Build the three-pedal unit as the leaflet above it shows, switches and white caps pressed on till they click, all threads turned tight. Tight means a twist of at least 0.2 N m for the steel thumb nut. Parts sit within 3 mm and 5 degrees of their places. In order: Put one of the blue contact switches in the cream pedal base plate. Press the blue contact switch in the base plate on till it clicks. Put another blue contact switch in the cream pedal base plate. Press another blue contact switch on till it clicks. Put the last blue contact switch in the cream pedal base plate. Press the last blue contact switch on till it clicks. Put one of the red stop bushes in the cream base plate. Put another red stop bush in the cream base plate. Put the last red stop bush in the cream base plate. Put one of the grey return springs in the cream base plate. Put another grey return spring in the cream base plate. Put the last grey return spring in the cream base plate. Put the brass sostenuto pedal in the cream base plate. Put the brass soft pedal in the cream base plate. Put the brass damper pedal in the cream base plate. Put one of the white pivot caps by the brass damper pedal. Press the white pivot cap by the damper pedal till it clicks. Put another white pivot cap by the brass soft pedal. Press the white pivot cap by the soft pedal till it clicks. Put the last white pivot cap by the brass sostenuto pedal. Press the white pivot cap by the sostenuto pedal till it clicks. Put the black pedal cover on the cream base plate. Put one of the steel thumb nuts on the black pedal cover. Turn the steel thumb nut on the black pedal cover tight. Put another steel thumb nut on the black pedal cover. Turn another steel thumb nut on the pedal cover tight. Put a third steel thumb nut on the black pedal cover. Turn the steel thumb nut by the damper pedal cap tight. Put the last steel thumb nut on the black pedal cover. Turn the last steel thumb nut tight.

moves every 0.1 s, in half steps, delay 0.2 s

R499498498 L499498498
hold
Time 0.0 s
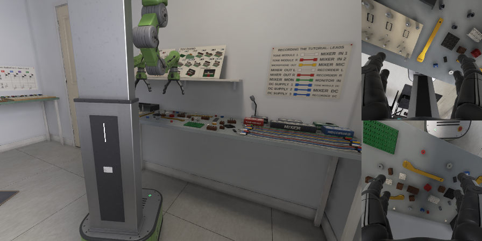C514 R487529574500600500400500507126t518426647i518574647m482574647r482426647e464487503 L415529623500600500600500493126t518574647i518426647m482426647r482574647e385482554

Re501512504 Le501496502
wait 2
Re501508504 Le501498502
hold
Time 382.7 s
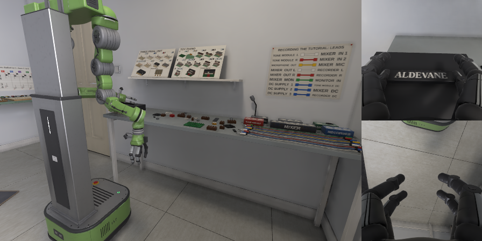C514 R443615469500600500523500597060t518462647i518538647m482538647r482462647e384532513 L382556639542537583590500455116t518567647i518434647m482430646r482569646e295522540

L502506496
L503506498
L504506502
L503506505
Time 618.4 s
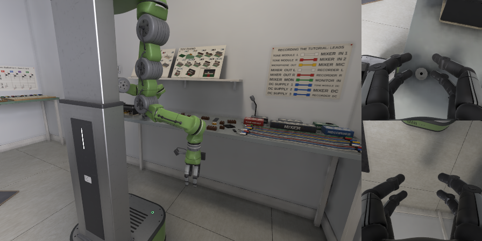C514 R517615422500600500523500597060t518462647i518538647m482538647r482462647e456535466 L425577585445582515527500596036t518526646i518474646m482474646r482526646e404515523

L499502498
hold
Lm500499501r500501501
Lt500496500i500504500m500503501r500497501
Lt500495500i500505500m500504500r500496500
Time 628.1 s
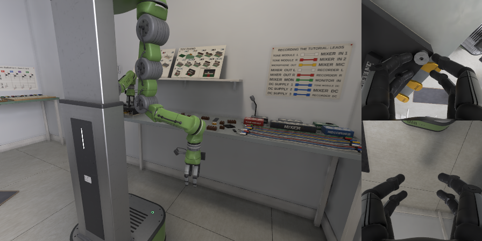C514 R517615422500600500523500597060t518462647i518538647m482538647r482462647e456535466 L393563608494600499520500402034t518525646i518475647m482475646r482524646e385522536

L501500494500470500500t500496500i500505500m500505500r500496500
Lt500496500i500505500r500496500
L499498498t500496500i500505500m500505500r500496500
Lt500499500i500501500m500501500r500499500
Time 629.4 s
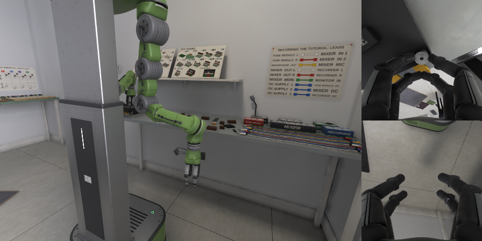C514 R517615422500600500523500597060t518462647i518538647m482538647r482462647e456535466 L393563607494600497556500417019t518517646i518482646m482495642r482505642e385523536

Lt500486495i500522491m500508496r500493497
L501498497t500489496i500518493m500504498r500496498
Lt500492497i500514495m500501500r500499500
Lt500494498i500511497m500498501r500502501
Lt500495498i500509497m500497501r500504501
Lt500496498i500508497m500496501r500504501
Lt500496499i500507498r500504502
L498498501500522500500t500495499i500510497m500499501r500501501
L496498505498554501500t500491497i500515495m500505498r500495498
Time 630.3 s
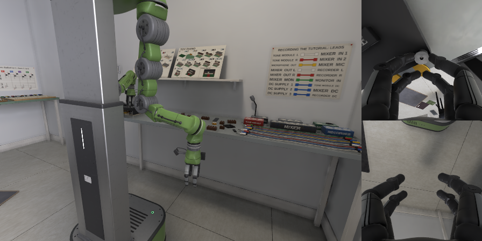C514 R516615422500600500523500597060t518462647i518538647m482538647r482462647e456535466 L393563607494600497556500417021t518518646i518481647m482491644r482510644e385523536

Re501500502 L497498509498584501500i500517494m500507497r500493496e500486500
L496498512499602498500t500492497i500514495m500504498r500496498
L500498514499610498500t500494498i500511497m500499501r500501501
L503498515502610499500t500495499i500510497m500497502r500503502
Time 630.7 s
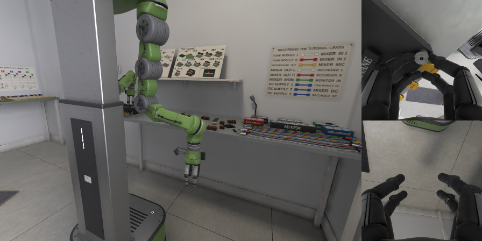C514 R516615422500600500523500597060t518462647i518538647m482538647r482462647e456535466 L393563609493600499513500401020t518518646i518481647m482494642r482507642e385522536

L506498513502612499500t500496498i500509497m500496501r500503501
L508498512502612499500t500496498i500507497m500496501r500504501
L511498509500610500500t500497498i500505498m500495501r500505501
L512498507500610500500t500495499i500508498m500499501r500501501
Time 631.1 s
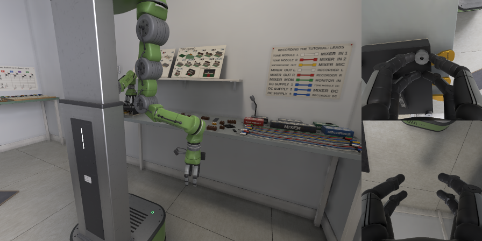C514 R516615422500600500523500597060t518462647i518538647m482538647r482462647e456535466 L394563612495600504436500423021t518518646i518481647m482491644r482510644e385520536

L514498503502612499500t500491497i500513496m500505498r500495498
L516498502502612499500t500486495i500521492m500514494r500486494
L515498497500610500500t500485494i500522490m500514493r500486493
L515498494500610500500t500488495i500518492m500506497r500494497
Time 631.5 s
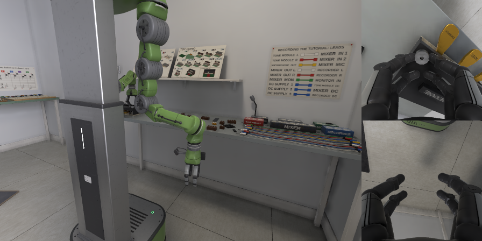C514 R517615422500600500523500597060t518462647i518538647m482538647r482462647e456535466 L397563614500600507400500495020t518518646i518482647m482491644r482510644e385519536

L514498493502612499500t500491497i500515495m500502500r500498500
L512496489502612499500t500493497i500511496m500499501r500501501
L508496487500610500500t500493498i500510497m500498501r500502501
L507498486500610500500t500495498i500509497m500497501r500503501
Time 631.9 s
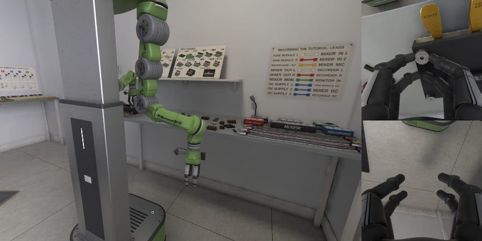C514 R517615422500600500523500597060t518462647i518538647m482538647r482462647e456535466 L400563613505600505428500570020t518518646i518482647m482494643r482507643e385517535

Re499500498 L503498483500612500500i500508497m500496501r500504501e501476497
L500498483500612500500t500496498m500496501
L498498482500612500500t500496499i500509497m500498501
L496498483499612498500t500493498i500513496m500503499r500497499
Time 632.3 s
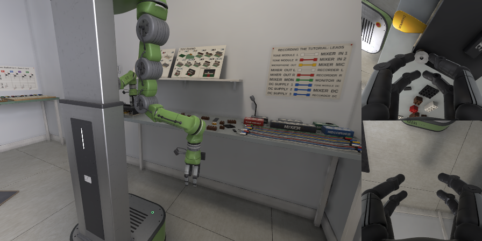C514 R517615422500600500523500597060t518462647i518538647m482538647r482462647e456535466 L402563609507600499502500600021t519518646i518481647m482490644r482510644e385513535

L492498484499612498500t500489496i500518493m500509496r500491496
L488498486502612499500i500519493r500491497
L486498490502612499500t500491497i500516495m500504499r500496499
L486496493500610500500t500493498i500513496m500500501r500501501
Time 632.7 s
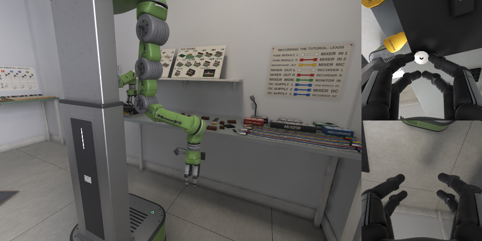C514 R516615422500600500523500597060t518462647i518538647m482538647r482462647e456535466 L400563606505600494575500566020t519517646i518481647m482494642r482507642e385509534

L485498496500610500500t500495498i500511496m500498501r500503501
L484498498500612500500t500496499i500509497m500497501r500503501
L486498500500602500500t500498499i500504499m500499500r500501500
L488498503502586499500t500500499i500501500m500501499r500498499
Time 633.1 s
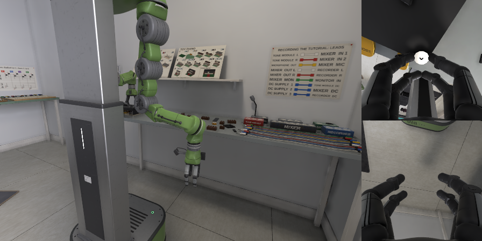C514 R516615422500600500523500597060t518462647i518538647m482538647r482462647e456535466 L397563605499600493599500490021t519518646i518481647m482493643r482508643e385504534

L496498501502534499500t500501500i500499500m500501500r500499500
L505498497500468500500t500502500i500499500m500499500r500501500
L511498495500420500500t500502500i500498499m500498500r500502500
L515498497500396500500t500504500i500497499m500496500r500504500
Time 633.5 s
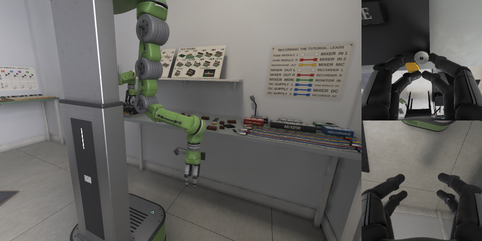C514 R516615422500600500523500597060t518462647i518538647m482538647r482462647e456535466 L395563606497600494585500447023t519519646i518480647m482492643r482508643e384502533

L516500499500388500500t500505500i500494499m500488502r500512502
L516500502500386500500i500496500m500487503r500513503
L513500505500386500500i500498500m500489502r500511502
L511498509500386500500i500501500m500493501r500507501
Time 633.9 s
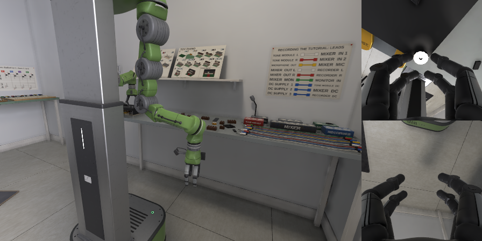C514 R517615422500600500523500597060t518462647i518538647m482538647r482462647e456535466 L399563605502600493597500524033t519524646i518475646m482485644r482515644e385505534

L510498510500384500500m500496501r500504501
L506498513500384500500
L503500515500386500500
L500500514500386500500
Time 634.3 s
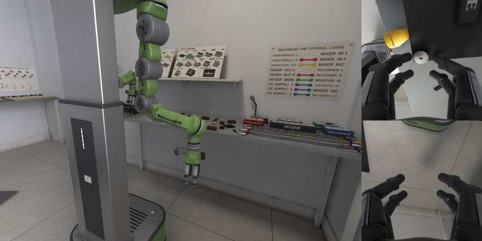C514 R517615422500600500523500597060t518462647i518538647m482538647r482462647e456535466 L401563608506600497545500589034t519525646i518475647m482476646r482524646e385510534

L497500514500384500500e500512500
L493498514500384500500
L489498512500386500500
L487498509500386500500
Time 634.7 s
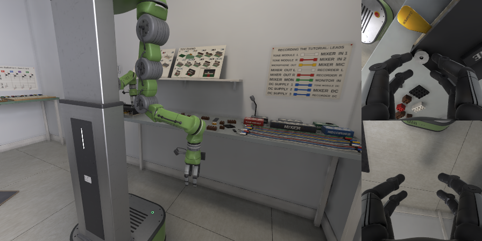C514 R517615422500600500523500597060t518462647i518538647m482538647r482462647e456535466 L401563611507600502463501593034t519525646i518475647m482475647r482525646e385514535

L485498506500386500500
L483498504501384502500
L483500500501384502500
L483500497500386500500
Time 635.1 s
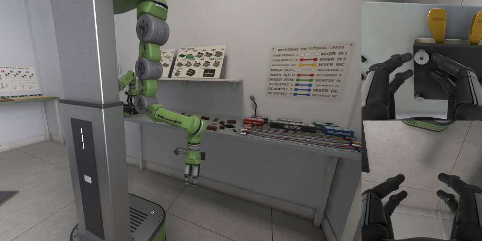C514 R517615422500600500523500597060t518462647i518538647m482538647r482462647e456535466 L398563614503600506406501533034t519525646i518475647m482475647r482525646e385517536

L484498494500386500500
L484498491500386500500
L487500485500386500500
L489498483500386500500
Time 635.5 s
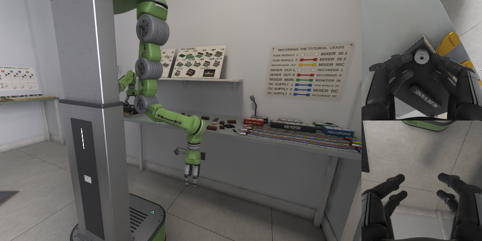C514 R517615422500600500523500597060t518462647i518538647m482538647r482462647e456535466 L395563613497600506413500451034t519525646i518475647m482475647r482525646e385519536

L493498483500386500500
L496500483498384501500
L500500483498386501500
L503498483500386500500t500499500i500501500m500501500r500499500
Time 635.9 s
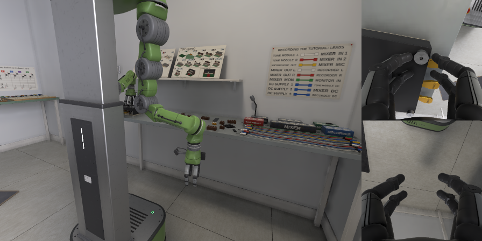C514 R517615422500600500523500597060t518462647i518538647m482538647r482462647e456535466 L393563610493600501480500402034t519525646i518475647m482475647r482525646e385521536

L506498484500396500500t500495500i500505500m500505500r500495500
L505498487500410500500
L503498491500442500500t500495500i500505500m500505500r500495500
L499500496500476500500t500496500i500501500m500504500r500495500
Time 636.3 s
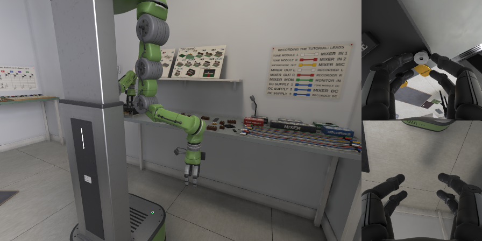C514 R517615422500600500523500597060t518462647i518538647m482538647r482462647e456535466 L394563607494600496557500418029t519522646i518477647m482478647r482523646e385522536

Lt500496498i500509497m500508497r500493497
Lt500485493i500525489m500523490r500478490
L500498500500502500500t500475488i500537480m500534481r500467481
L498498501500524500500t500475488i500537480
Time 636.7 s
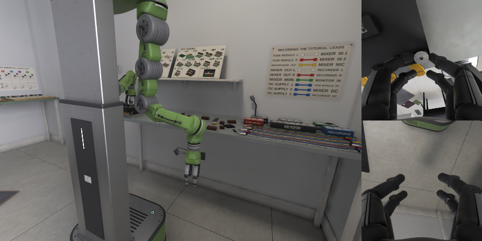C514 R517615422500600500523500597060t518462647i518538647m482538647r482462647e456535466 L394563606495600495571500429023t519519646i518479646m482485645r482515645e385523537

L495496506500556500500t500475488m500521488r500479489
L492496510500586500500t499477489i500534483m500519490r500481490
L492498513500604500500t499479490i500531485m500517491r500483492
L495498513502612499500t499481492i500528487m500514493r500486493
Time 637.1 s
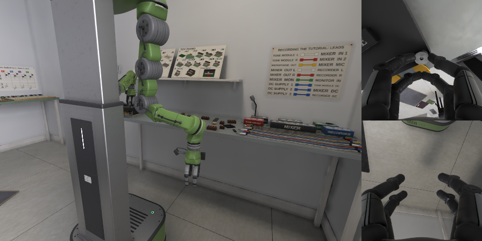C514 R517615422500600500523500597060t518462647i518538647m482538647r482462647e456535466 L393563607494600496549499413019t519517645i518482645m482495641r482505641e385522537

Re500500500 L497496514502614499500t500483493i500525489m500512494r500488494e498488494
L501496516500614500500t500484494i500523491m500510496r500490496
L505498514500616500500t500485494i500521491m500508496r500492496
L508498512502616499500t500486495i500520493m500507497r500493497
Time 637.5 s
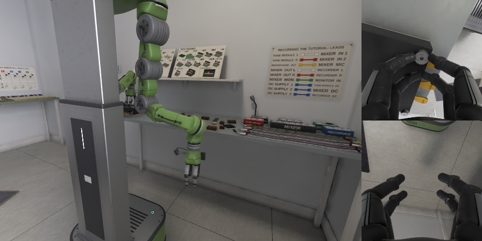C514 R517615422500600500523500597060t518462647i518538647m482538647r482462647e456535466 L393563610493600501478500402019t518517646i518482646m482495642r482506641e385521536

L511498509502614499500t500488496i500518494m500505498r500495498
L513498508500614500500t500490496i500516494m500503498r500497499
L515498504500616500500t500491497i500514495m500501499r500499500
L514498500500616500500t500493497i500511496m500499500r500502500
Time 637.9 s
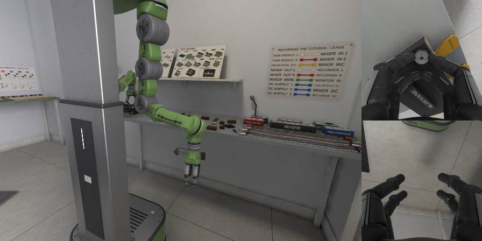C514 R517615421500600500523500597060t518462647i518538647m482538647r482462647e456535466 L395563614497600506408500462020t519518646i518482646m482494642r482506642e385519536

L515498497500616500500t499494498i500509497m500498501r500503501
L514498493500614500500t499495498m500498501r500503501
L512498489500614500500t499494498i500511496m500499500r500500501
L511498488499616498500t500493498i500512496m500501500r500499500
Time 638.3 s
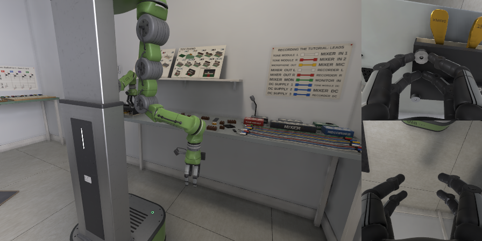C514 R517615422500600500523500597060t518462647i518538647m482538647r482462647e456535466 L399563614503600506411500545021t519517646i518481647m482492643r482509643e385517536

L509498484499616498500i500513495m500502499r500498499
L505498482500616500500i500512496
L502498482500616500500t500494498i500511496m500499500r500501500
L498498482500616500500t500495498i500509497m500498501r500502501
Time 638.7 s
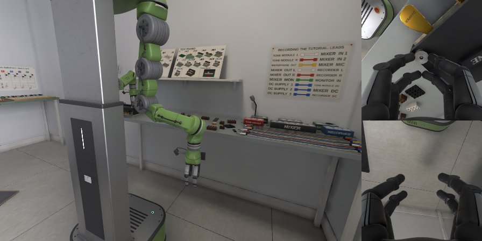C514 R517615422500600500523500597060t518462647i518538647m482538647r482462647e456535466 L401563611506600502465500594020t519517646i518481647m482493643r482508643e385514535

L493498483500616500500t500496498m500497501r500503501
L492498484500614500500
Re499500498 L488498486500614500500t500495498i500510497m500499500r500501500e499472496
L485498488499616498500t500492497i500514495m500504498r500496498
